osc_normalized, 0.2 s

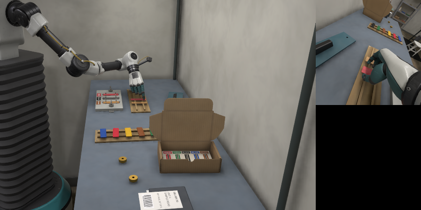R 355 -644 40, 13 -24 -96, -82 -57 3, 23, tips 15 20 124, 15 73 125, 6 44 74, -10 40 66, -22 39 59. Base. Camera -1078 -1493 652, 82 43 -37, 48 -88 3

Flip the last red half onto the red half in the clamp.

[0.005, -0.014, -0.059, 0.030, 0.020, 0.000, 0.51, 0.000, 0.000, 0.000, 0.000, 0.000, 0.000, 0.000, 0.000, 0.000, 0.000, 0.000, 0.000, 0.000, 0.000, 0.000, 0.000, 0.000, 0.000]
